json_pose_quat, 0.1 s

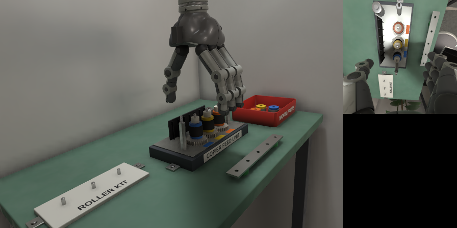R 603 -44 138, 0 0 -100, -98 -22 0, 140, tips 0 -83 177, 30 80 179, 0 80 178, -30 80 178. Camera 180 319 276, 79 -54 -30, -58 -81 -9
{"arm": {"position": [0.603, -0.044, 0.138], "rotation": [0.001, -0.781, 0.625, 0.001], "gripper": 0.140, "thumb": [0.000, -0.083, 0.177], "index": [0.030, 0.080, 0.179], "middle": [0.000, 0.080, 0.178], "ring": [-0.030, 0.080, 0.178]}}

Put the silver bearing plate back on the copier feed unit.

{"arm": {"position": [0.589, -0.052, 0.138], "rotation": [-0.004, -0.778, 0.628, 0.002], "gripper": 0.124, "thumb": [0.000, -0.076, 0.176], "index": [0.030, 0.070, 0.179], "middle": [0.000, 0.069, 0.178], "ring": [-0.030, 0.069, 0.178]}}
